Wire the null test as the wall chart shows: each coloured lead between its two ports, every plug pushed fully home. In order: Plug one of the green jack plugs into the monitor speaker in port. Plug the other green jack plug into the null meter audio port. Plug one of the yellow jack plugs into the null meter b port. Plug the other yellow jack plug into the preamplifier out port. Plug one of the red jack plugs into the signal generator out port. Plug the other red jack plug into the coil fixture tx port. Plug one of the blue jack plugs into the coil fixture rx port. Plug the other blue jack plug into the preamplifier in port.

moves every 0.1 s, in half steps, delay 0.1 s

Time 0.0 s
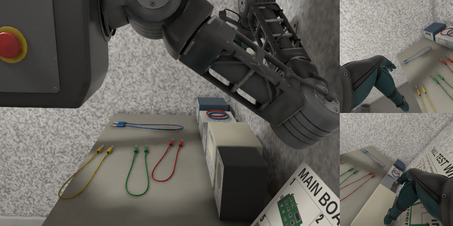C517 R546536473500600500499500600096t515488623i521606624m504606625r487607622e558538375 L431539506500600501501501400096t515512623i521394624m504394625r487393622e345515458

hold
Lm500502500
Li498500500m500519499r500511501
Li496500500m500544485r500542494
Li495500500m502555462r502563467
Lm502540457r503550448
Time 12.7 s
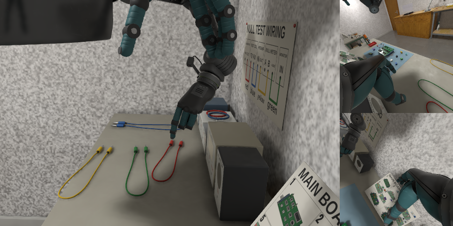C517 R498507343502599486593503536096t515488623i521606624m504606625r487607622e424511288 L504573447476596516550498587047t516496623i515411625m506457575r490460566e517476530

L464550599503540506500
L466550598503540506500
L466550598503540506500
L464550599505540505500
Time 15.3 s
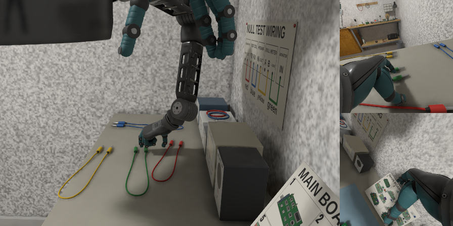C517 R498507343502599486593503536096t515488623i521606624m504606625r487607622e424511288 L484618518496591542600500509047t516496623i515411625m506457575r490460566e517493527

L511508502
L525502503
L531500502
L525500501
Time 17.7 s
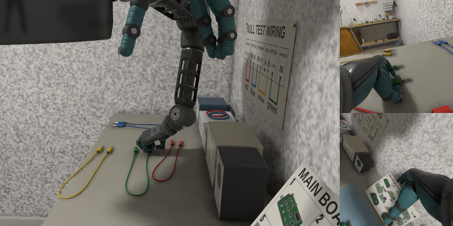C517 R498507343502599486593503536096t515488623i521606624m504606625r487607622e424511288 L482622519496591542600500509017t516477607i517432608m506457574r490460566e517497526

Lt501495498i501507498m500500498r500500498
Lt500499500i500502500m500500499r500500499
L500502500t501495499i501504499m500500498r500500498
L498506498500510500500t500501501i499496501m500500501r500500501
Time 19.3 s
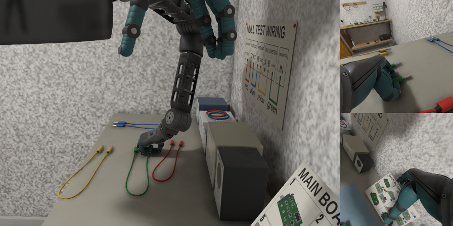C517 R498507343502599486593503536096t515488623i521606624m504606625r487607622e424511288 L481625519502591542600500495004t517468606i518441607m506457573r490460565e517500525

Lt501493497m500500497
Lt501492497i502508496m500500497r500500497
L500502500m500500497r500500497
Lm500500497
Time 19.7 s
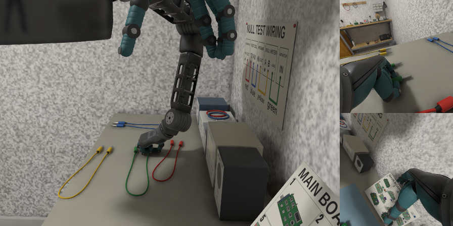C517 R498507343502599486593503536096t515488623i521606624m504606625r487607622e424511288 L481625519502591542600500495002t518466606i519442607m506457570r490460562e517501524

Lm500500497r500500497
L500502500
Lm500500497r500499497
hold
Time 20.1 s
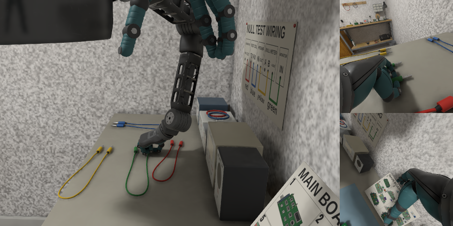C517 R498507343502599486593503536096t515488623i521606624m504606625r487607622e424511288 L481625519502591542600500495002t518466606i520442607m506456565r490459558e517501524

hold
L500490498m500499498r500499499
L501478496500502500500
L503462485500510500500
L507452470500522500500
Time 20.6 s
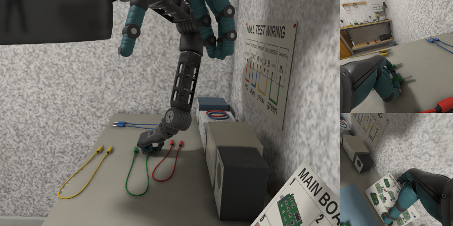C517 R498507343502599486593503536096t515488623i521606624m504606625r487607622e424511288 L482622518503591542600500494002t518466606i520442607m506456563r490458556e517498526

L510448443500534502500
L514452422500542502500
L516462403500546500500
L519472397500548500500
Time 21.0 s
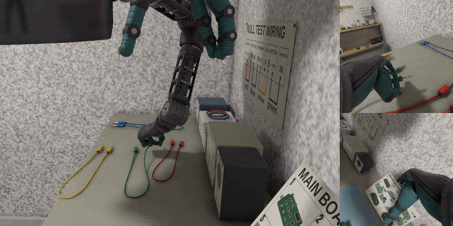C517 R498507343502599486593503536096t515488623i521606624m504606625r487607622e424511288 L484612505512591540595500470002t518466606i520442607m506456563r490458556e519499523

L520482392500548500500
L522490390500548500500
L520496390502546500500
L522498390500546500500
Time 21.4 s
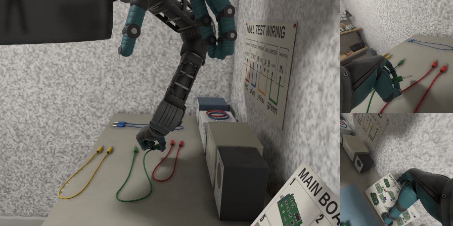C517 R498507343502599486593503536096t515488623i521606624m504606625r487607622e424511288 L489608483525591533580500439002t518466606i520442607m506456563r490458556e522514511

L522502392500548500500
L524504394500548500500e516558403
L526506393500546500500e515550399
L531508394500546498500e515538399
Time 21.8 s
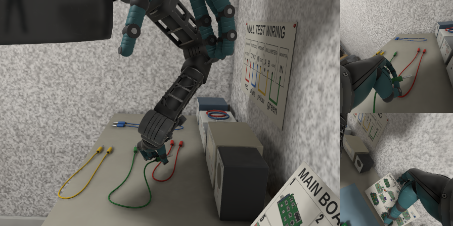C517 R498507343502599486593503536096t515488623i521606624m504606625r487607622e424511288 L495608457536591522552501414002t518466606i520442607m506456563r490458556e526527492

L533514398500548500500e526522389
L540518403500548500500e536500379
L548522411498546500500e529492395
L549528427498544500500
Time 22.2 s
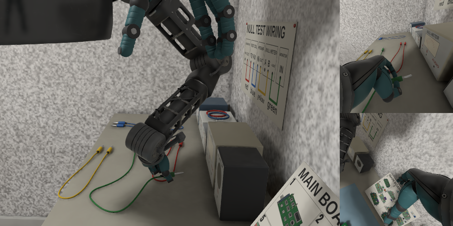C517 R498507343502599486593503536096t515488623i521606624m504606625r487607622e424511288 L503612437541591509520500402002t518466606i520442607m506456563r490458556e531529469

L546532451500538500500
L543530469500530500500
L532522486500516500500
L520514496
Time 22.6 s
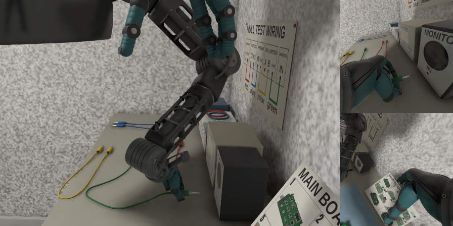C517 R498507343502599486593503536096t515488623i521606624m504606625r487607622e424511288 L511617429542591501500501400002t518466606i520442607m506455563r490458556e532528462

L508508499
L502502500498500500500
hold
L500500502
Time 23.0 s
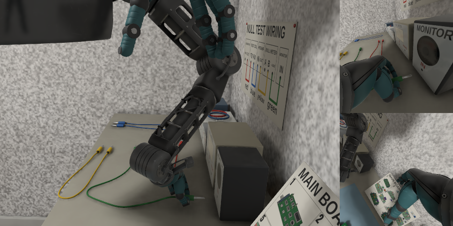C517 R498507343502599486593503536096t515488623i521606624m504606625r487607622e424511288 L512618428542591500499500400002t518466606i520442607m506456563r490458556e532528462

hold
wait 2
L506498501
L512496500500498500500
L520496500500496500500
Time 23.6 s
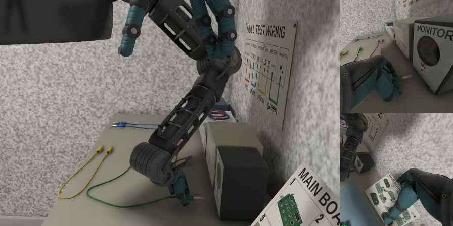C517 R498507343502599486593503536096t515488623i521606624m504606625r487607622e424511288 L513618429542591500499500400002t518466606i520442607m506455563r490458556e533527463

L522498500500494500500
L522498500500494500500
L520498500500494500500
L518498501500494500500
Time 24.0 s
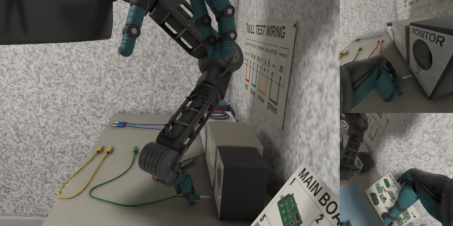C517 R498507343502599486593503536096t515488623i521606624m504606625r487607622e424511288 L518618429542591502504500400002t518466606i520442607m506455563r490458556e534526464

L516500499
L514500499500498500500t502493497r500499499
L512500500
L512500500
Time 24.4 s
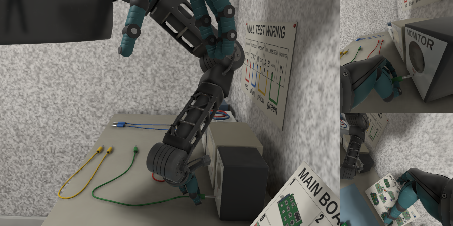C517 R498507343502599486593503536096t515488623i521606624m504606625r487607622e424511288 L521618429542591503506500400002t518466606i520442607m506456563r490457556e534525464

L510500498
L510496500
L508496500
L504496501
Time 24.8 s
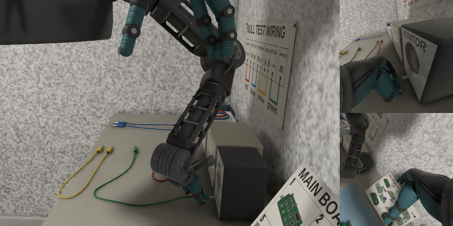C517 R498507343502599486593503536096t515488623i521606624m504606625r487607622e424511288 L523617429542591502505500400002t518466606i520442607m506456563r490457555e535524465

L502496500
L502496502
hold
hold
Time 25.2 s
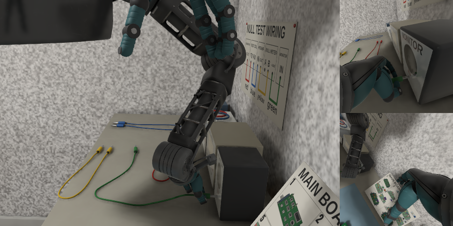C517 R498507343502599486593503536096t515488623i521606624m504606625r487607622e424511288 L524617429542591502505500400002t518466606i520442607m506455563r490457555e535524465

hold
L504500499t501488493i501513493r500500501
L506500499t501483491i502517490
L510500500t502483490
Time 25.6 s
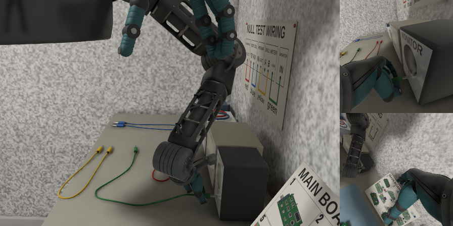C517 R498507343502599486593503536096t515488623i521606624m504606625r487607622e424511288 L524617429542591503505500400002t518466606i521442608m506455563r490457556e535524465

L514498499t502482490i501518489
L514500499r500500499
L516500501
L518500501
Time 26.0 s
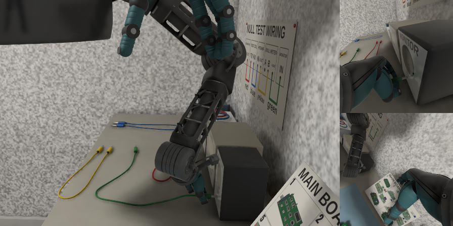C517 R498507343502599486593503536096t515488623i521606624m504606625r487607622e424511288 L526617428542591502505500400002t517466606i519442608m506456563r490457556e536523465

L515498501
L515498501
L518498501
L520500500
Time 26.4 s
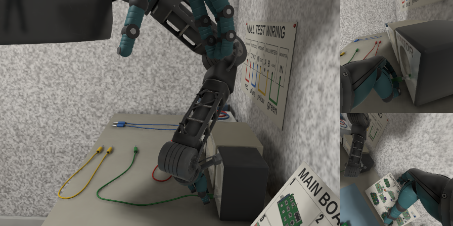C517 R498507343502599486593503536096t515488623i521606624m504606625r487607622e424511288 L526617429541591502505500400002t516466606i519442608m506456563r490457555e536523465

L524500499
L526498499
L529498501
L529498501
